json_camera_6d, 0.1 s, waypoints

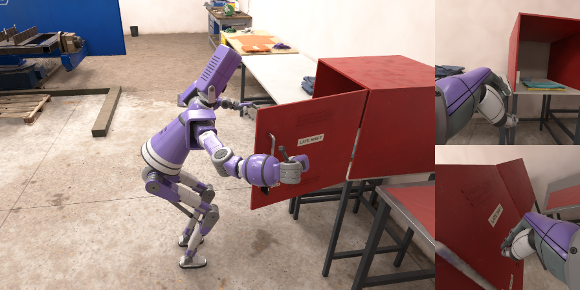R 292 62 1265, -26 1 97, 95 -17 26, 0, tips 15 41 124, 21 51 126, 4 50 125, -12 51 122. L 256 -194 2071, 59 80 -14, -81 58 -7, 47, tips 15 -16 124, 21 -78 125, 4 -78 125, -12 -78 122. Base. Camera 1742, 0 -87 -50
{"right": {"position": [0.292, 0.062, 1.265], "rotation": [-0.169, -0.985, -0.033, 0.951, -0.172, 0.257], "gripper": 0.000, "thumb": [0.015, 0.041, 0.124], "index": [0.021, 0.051, 0.126], "middle": [0.004, 0.050, 0.125], "ring": [-0.012, 0.051, 0.122]}, "left": {"position": [0.256, -0.194, 2.071], "rotation": [-0.022, -0.155, -0.988, -0.808, 0.585, -0.073], "gripper": 0.047, "thumb": [0.015, -0.016, 0.124], "index": [0.021, -0.078, 0.125], "middle": [0.004, -0.078, 0.125], "ring": [-0.012, -0.078, 0.122]}, "base": [0.000, 0.000, 0.000]}

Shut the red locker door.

{"right": {"position": [0.305, 0.049, 1.289], "rotation": [-0.169, -0.985, -0.041, 0.949, -0.174, 0.262], "gripper": 0.000, "thumb": [0.015, 0.045, 0.123], "index": [0.021, 0.048, 0.125], "middle": [0.004, 0.049, 0.125], "ring": [-0.013, 0.051, 0.122]}, "left": {"position": [0.256, -0.193, 2.070], "rotation": [-0.023, -0.155, -0.988, -0.808, 0.585, -0.073], "gripper": 0.046, "thumb": [0.015, -0.016, 0.124], "index": [0.021, -0.077, 0.125], "middle": [0.004, -0.077, 0.125], "ring": [-0.012, -0.078, 0.122]}, "base": [0.000, 0.000, 0.000]}
